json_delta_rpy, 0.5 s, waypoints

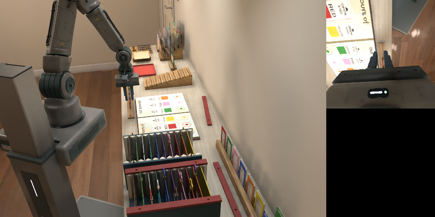R 347 -163 124, -1 0 -100, -47 88 0, 18. Base. Camera -811 -805 847, 79 32 -52, 34 -94 -5

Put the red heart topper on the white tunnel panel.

{"arm": {"position": {"x": 8.1, "y": 8.5, "z": -38.7}, "rotation": {"roll": 0.1, "pitch": -0.4, "yaw": 0.1}}, "base": {"forward": 0.1, "left": 0.0, "turn_left": 0.0}}
